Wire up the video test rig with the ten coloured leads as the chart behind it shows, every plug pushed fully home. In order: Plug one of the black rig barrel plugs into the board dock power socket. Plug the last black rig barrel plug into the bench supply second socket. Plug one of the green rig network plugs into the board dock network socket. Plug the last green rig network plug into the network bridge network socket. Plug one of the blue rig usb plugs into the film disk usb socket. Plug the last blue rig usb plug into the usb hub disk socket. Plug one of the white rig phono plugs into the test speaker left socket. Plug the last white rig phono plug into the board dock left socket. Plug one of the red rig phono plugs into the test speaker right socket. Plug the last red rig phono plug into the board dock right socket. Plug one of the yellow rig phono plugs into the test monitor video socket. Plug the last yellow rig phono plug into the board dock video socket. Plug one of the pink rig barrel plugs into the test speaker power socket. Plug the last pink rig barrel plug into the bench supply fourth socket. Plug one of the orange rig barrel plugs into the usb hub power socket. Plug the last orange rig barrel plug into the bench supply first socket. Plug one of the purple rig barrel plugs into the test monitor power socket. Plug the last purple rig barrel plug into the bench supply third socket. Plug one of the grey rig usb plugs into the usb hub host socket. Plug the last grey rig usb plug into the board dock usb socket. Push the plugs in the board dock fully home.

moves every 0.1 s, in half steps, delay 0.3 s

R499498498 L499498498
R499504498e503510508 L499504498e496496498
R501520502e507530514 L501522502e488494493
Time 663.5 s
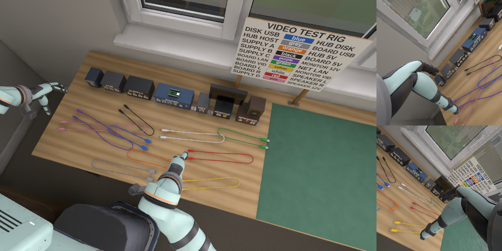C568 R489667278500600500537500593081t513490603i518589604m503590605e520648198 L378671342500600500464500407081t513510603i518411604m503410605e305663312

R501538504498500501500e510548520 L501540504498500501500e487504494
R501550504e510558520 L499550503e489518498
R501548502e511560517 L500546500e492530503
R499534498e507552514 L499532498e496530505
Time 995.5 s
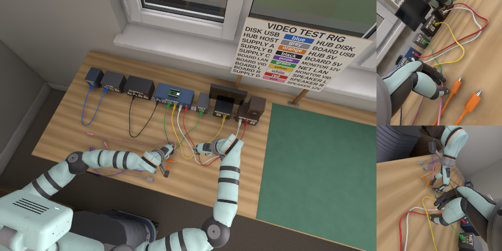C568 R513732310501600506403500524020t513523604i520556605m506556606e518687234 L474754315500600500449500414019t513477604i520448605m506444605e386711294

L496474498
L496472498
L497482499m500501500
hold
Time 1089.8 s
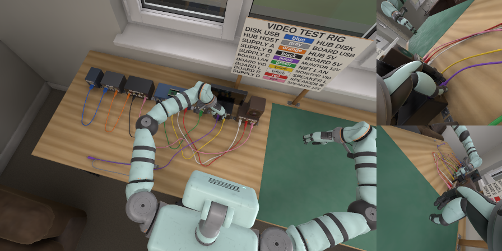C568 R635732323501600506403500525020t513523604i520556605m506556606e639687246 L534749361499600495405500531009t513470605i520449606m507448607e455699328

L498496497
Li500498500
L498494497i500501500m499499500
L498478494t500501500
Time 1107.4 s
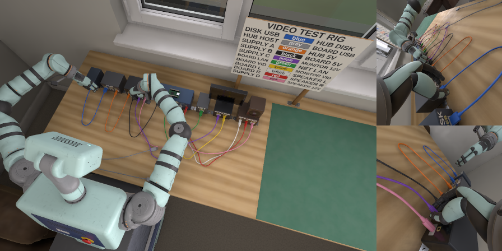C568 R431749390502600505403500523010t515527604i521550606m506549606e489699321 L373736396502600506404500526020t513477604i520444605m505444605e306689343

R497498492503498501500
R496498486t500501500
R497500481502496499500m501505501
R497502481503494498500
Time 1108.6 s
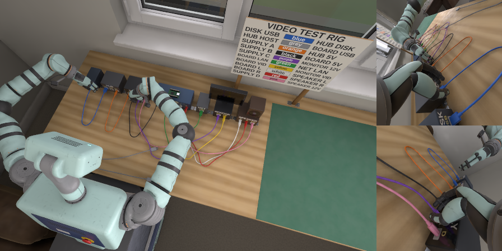C568 R430750386502600508402500520015t514525604i521553605m506553605e493699320 L373736395502600506404500526020t513477604i520444605m505444605e306689343

Rt499503501i500494500m499494500
Rt500499500i500494500m500499499
Rt500502499i500496500m500498499
Rt501510496i499497498m500496497
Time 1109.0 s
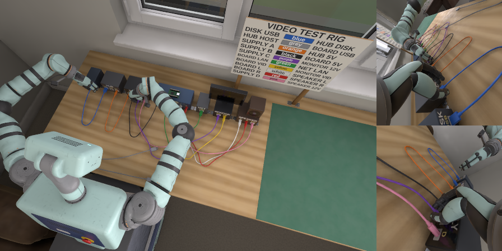C568 R430750386502600507402501520008t513527605i520547606m505548606e492699320 L372736396502600506404500526020t513477604i520444605m505444605e306689343

Rt501519494i498493496m499491496
Rt502523492i497491495m499489495
hold
hold
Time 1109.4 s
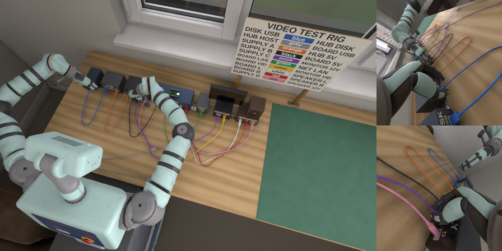C568 R430750386502600507402501520006t513528604i520545606m505547605e492699320 L373736395502600506404500526020t513477604i520444605m505444605e306689343

R503494498
R506492498
R507494503
R504496507
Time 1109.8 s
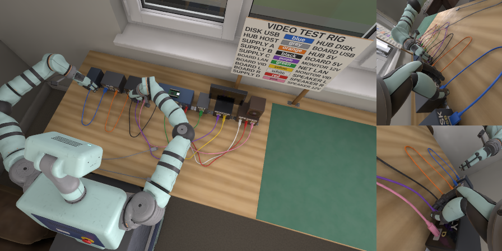C568 R430750386502600507402501520005t513529605i520546605m505547606e493699320 L373736395502600506404500526020t513477604i520444605m505444605e306689343

R507496510
R508498509
R510498508
hold
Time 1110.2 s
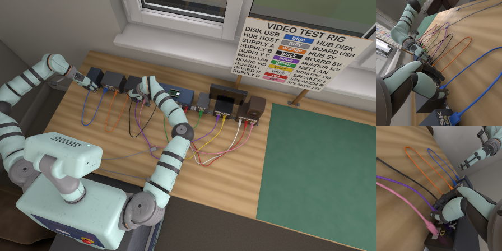C568 R430749387502600507402500519005t515530604i520546606m506548606e492699320 L372735395502600506404500526020t513477604i520444605m505444605e306689343

R505494508 L502498499
R503496508
R500500507
R502502506
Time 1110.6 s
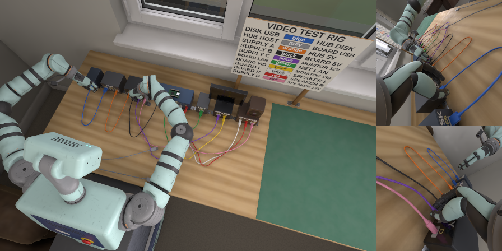C568 R431749388502600507402500519005t515530604i520547606m506548606e491699321 L372735395502600506404500526020t513477604i520444605m505444605e306689343

R507502503
R509500503
R508496505
R507496503
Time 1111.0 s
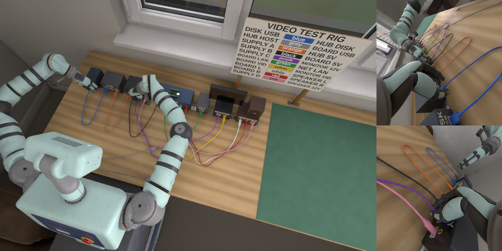C568 R430749388502600507402500520004t516530604i520547606m506548606e491699321 L372736395502600506404500526020t513477604i520444605m505444605e306689343

R505498497
R503500493
hold
hold
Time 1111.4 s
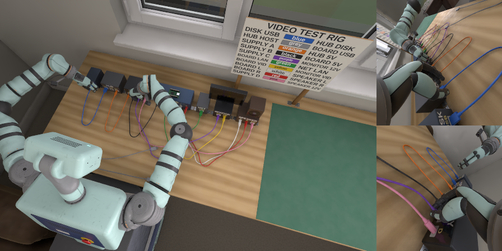C568 R431749388502600507402500520005t515530604i520547606m506548606e491699321 L372736395502600506404500526020t513477604i520444605m505444605e306689343

Rt500518492i498489496
Rt500513495i499494497m499493496
Rt499502498i500502499m500501498
Rt498494500i501508500m500507499
Rt498492500i500508500m500507499
Rt498492501i500508500m500506500
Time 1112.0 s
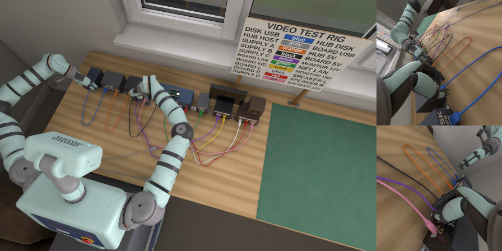C568 R431749388502600508402500520006t514530604i520548605m505549606e492699320 L372736395502600506404500526020t513477604i520444605m505444605e306689343

Rt499496500i499503500
Rt500499500m500504501
R499494496m500504501
R498478494
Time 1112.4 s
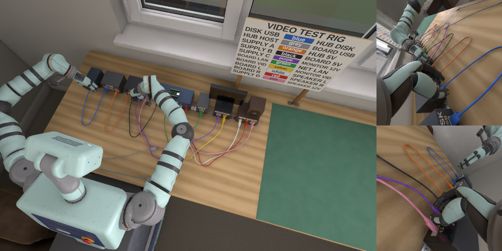C568 R431749388502600508402500520019t513523604i520556605m505554604e492699320 L373736395502600506404500526020t513477604i520444605m505444605e306689343

R495460489
R486450478500504500500m500499500
R476446470498508501500m500498500
R476454470497508502500
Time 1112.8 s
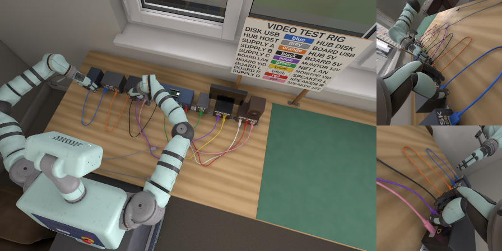C568 R430745387502600507402501520021t513523604i520556605m505558605e492697320 L372736396502600506404500526020t513477604i520444605m505444605e306689343

R481466474498506501500
R490482485
R498492494
R501496497498500501500
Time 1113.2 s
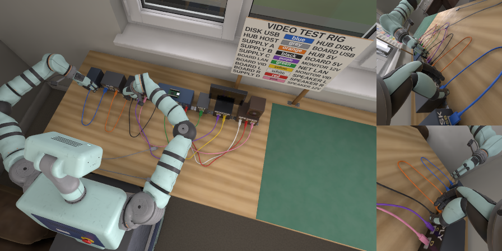C568 R425736381502600506403500525020t513523604i520556605m505556605e494691319 L372736395502600506404500526020t513477604i520444605m505444605e306689343

R501498497
hold
hold
hold
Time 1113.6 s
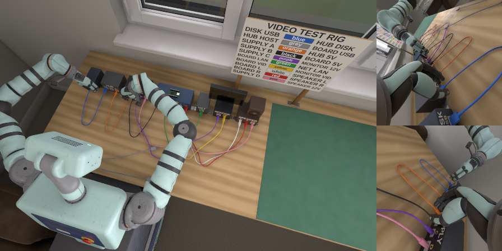C568 R425736381502600506403500526020t513523604i520556605m505556605e494690319 L372736395502600506404500526020t513477604i520444605m505444605e306689343

R509498477500492500500
R518500455500484500500
R526502433498476501500
R532504414497470499500
R537506399497464499500
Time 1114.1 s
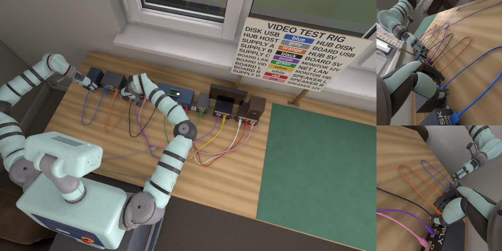C568 R426736378502600506402500522020t513523604i520556605m505556605e498691317 L372736396502600506404500526020t513477604i520444605m505444605e306689343

R540506390496460501500
R543508386494458499500
R543508383494458499500
R542508384494458499500
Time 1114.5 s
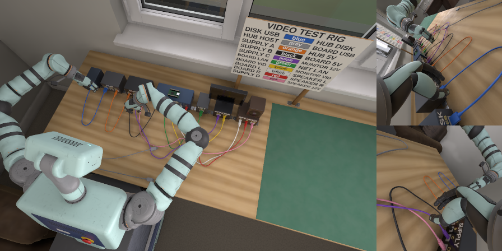C568 R433738359500600505400500498020t513523604i520556605m505556605e511691308 L373736395502600506404500526020t513477604i520444605m505444605e306689343

R541508387494458499500
R539506398494460499500
R533504412494466499500
R526504430494474499500
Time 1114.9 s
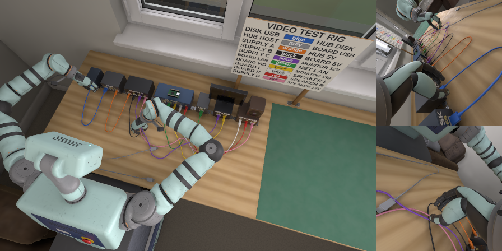C568 R443740334500600503406501467020t513523604i520556605m505556605e522691296 L373736395502600506404500526020t513477604i520444605m505444605e306689343

R518502450496482498500
R509500473497490499500
hold
hold
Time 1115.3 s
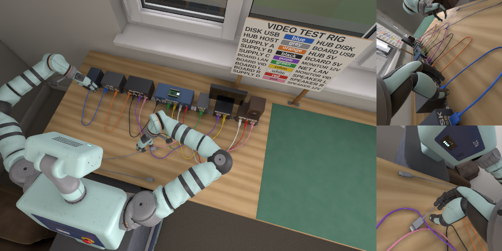C568 R450742317500600501415500447020t513523604i520556605m505556605e527690288 L373736395502600506404500526020t513477604i520444605m505444605e306689343

hold
R499496496
hold
hold
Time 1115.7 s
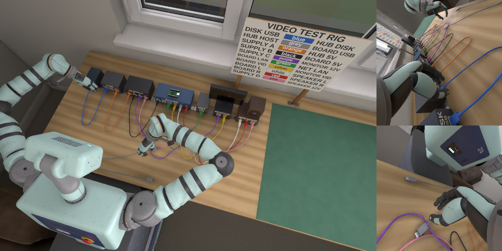C568 R451742315500600500417500445020t513523604i520556605m505556605e527690288 L373736395502600506404500526020t513477604i520444605m505444605e306689343

hold
R506512494500482500500
R512526490500464500500t500505499i500497499m500497499e488508522
R515532490500458500500t500501500i500498500m500498500e488506522
R515534490502460499500t500503500
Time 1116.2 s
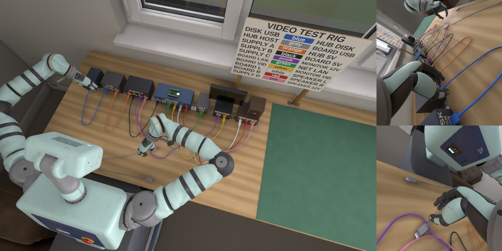C568 R451742315500600500418500443020t513523604i520556605m505556605e527691289 L373736395502600506404500526020t513477604i520444605m505444605e306689343

R511534491502472499500t501509498i500496499m500496499
R505530492500488500500t500501500i500499500m500499500
R501520497500496500500t501506498i500496499m500496498
R501514497t499496502i500501501m500501501
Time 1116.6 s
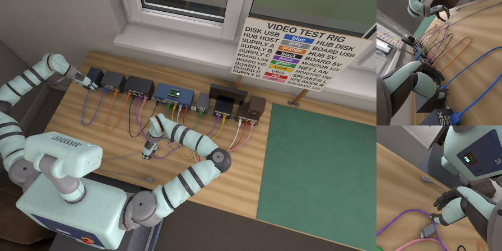C568 R454750313500600500438500421016t513525604i520554605m505554605e524693293 L373736395502600506404500526020t513477604i520444605m505444605e306689343

R501508497
Rt499496501
hold
Rt500497500
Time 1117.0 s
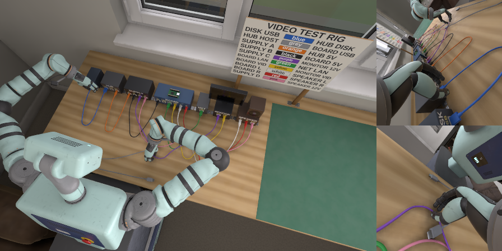C568 R454755312500600500441500419010t513529604i520552605m505551605e524695293 L373736395502600506404500526020t513477604i520444605m505444605e306689343

Rt500497500i500501500m500501500
Rt500499500
Ri501501500
hold
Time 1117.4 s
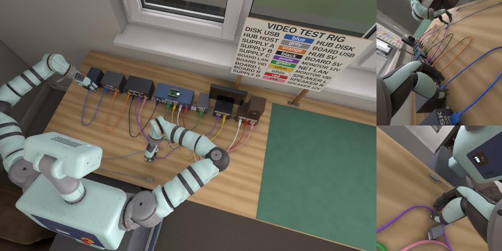C568 R454755312500600500441500419015t513525604i520552605m505553605e524695293 L373736395502600506404500526020t513477604i520444605m505444605e306689343

Rt500500501i501501500
hold
Rt500501500i500498500m500498500
Rt500505500i499495500m500495500
Rt500506500
Ri500495500m500495500
Rt500507500i500495500m500495500
Rt500507499i500495500m500495500
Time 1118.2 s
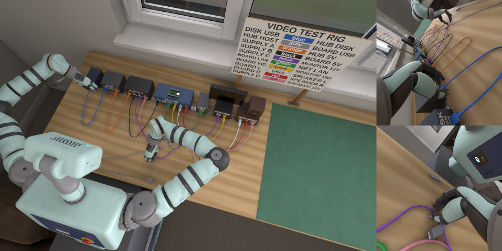C568 R454755313500600500441500419010t513527605i520550605m505549605e524695293 L373736395502600506404500526020t513477604i520444605m505444605e306689343

Rt500508499i500495500m500495500
Rt500507498i499498499m500498499
Rt501512496i499496498m500496497
Rt501514495i499495498m499494497
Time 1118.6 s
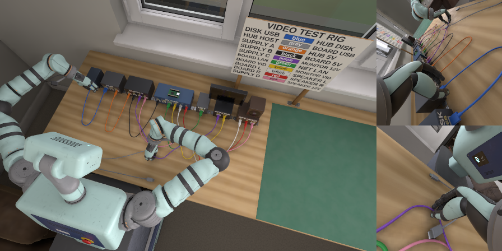C568 R454755313500600500441500419001t513531606i520545606m505545606e524695293 L373736395502600506404500526020t513477604i520444605m505444605e306689343

hold
Rt501513496
hold
R501498497
R501486497
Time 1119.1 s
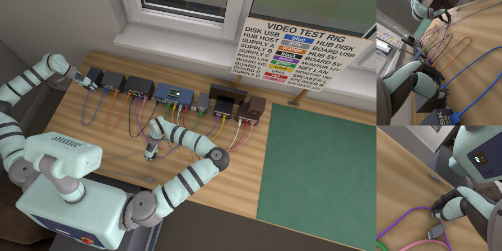C568 R454755313500600500441500419000t513531605i520543605m505544606e524695293 L373736395502600506404500526020t513477604i520444605m505444605e306689343

R499472498
R503466501500502500500
R508466505
R520474513500506500500
R531486522500512500500
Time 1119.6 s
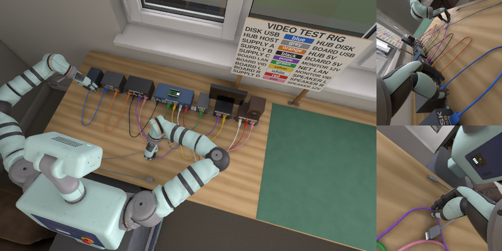C568 R454751313500600500441500419000t513532605i520543605m505544606e524693293 L373736395502600506404500526020t513477604i520444605m505444605e306689343

R540492529500514500500
R545496533500514500500
R543504529502514499500
R535512525502514499500
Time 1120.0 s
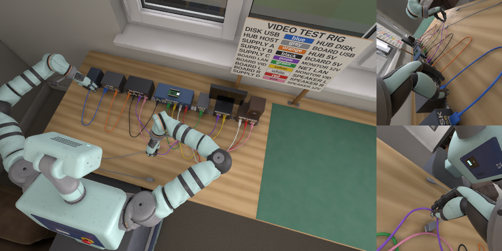C568 R460747317500600500436500423000t513532605i520543605m505544606e526690289 L373736395502600506404500526020t513477604i520444605m505444605e306689343

R526518519499512498500
R520520513499508498500
R510512505502504499500
R503502501
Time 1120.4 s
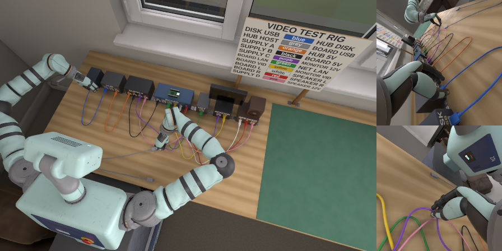C568 R468749324500600500428500431000t513532605i521543605m505544606e528691287 L373736395502600506404500526020t513477604i520444605m505444605e306689343

R499498498
hold
hold
hold
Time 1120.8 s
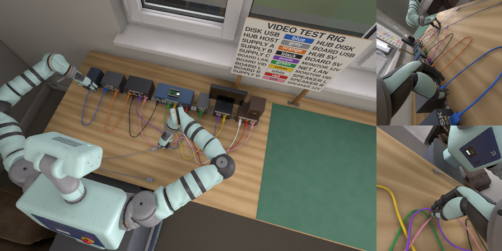C568 R470751325500600500426500433000t513532605i520543605m505544606e528692286 L373736395502600506404500526020t513477604i520444605m505444605e306689343

hold
hold
hold
R499496498
hold
R499498498
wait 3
Rt500508497i499500499m500499498
Rt500498499i500507500m501506500
Rt500492499i500512500m501511500
Rt500490499i500511500m501511500
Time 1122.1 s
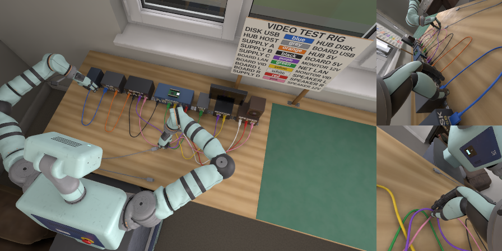C568 R470751325500600500426500433000t513532605i520543605m505544606e528692286 L373736395502600506404500526020t513477604i520444605m505444605e306689343

Rm500508500
Rt500496500m500503500
hold
R499496498
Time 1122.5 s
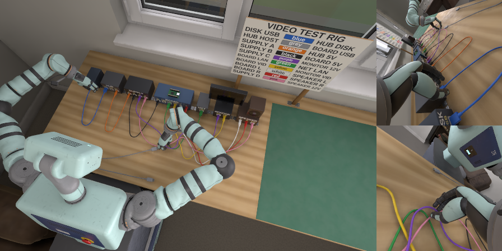C568 R470751325500600500426500433013t513527604i520553605m506553605e528692286 L373736395502600506404500526020t513477604i520444605m505444605e306689343

R499490498i500499500
R501484497
R501486497
hold
